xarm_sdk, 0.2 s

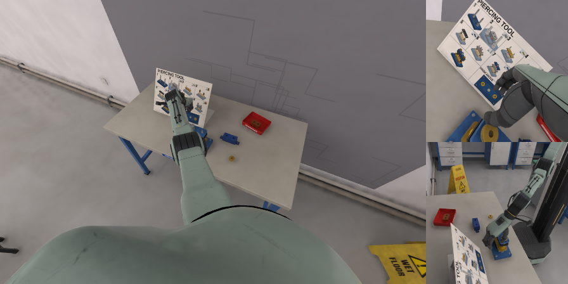R 666 557 959, 0 0 -100, 95 31 0, 59, tips 23 17 149, 31 95 149, 8 95 149, -13 49 80. Base. Camera 95 37 1713, 51 29 -81, 49 -87 0
arm.set_servo_cartesian([666.1, 557.0, 958.7, -179.8, 0.0, 107.9])
arm.set_gripper_position(436)
arm.move_thumb(23.0, 17.1, 148.7)
arm.move_index(30.7, 95.0, 149.5)
arm.move_middle(7.8, 95.5, 149.5)
arm.move_ring(-13.3, 48.6, 79.7)
base.move(0.0, 0.0, 0.0)

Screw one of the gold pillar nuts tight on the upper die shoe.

arm.set_servo_cartesian([673.1, 533.6, 958.9, -180.1, -0.2, 107.9])
arm.set_gripper_position(437)
arm.move_thumb(20.6, 17.3, 148.7)
arm.move_index(30.7, 94.7, 149.5)
arm.move_middle(7.7, 94.8, 149.4)
arm.move_ring(-13.3, 48.6, 79.8)
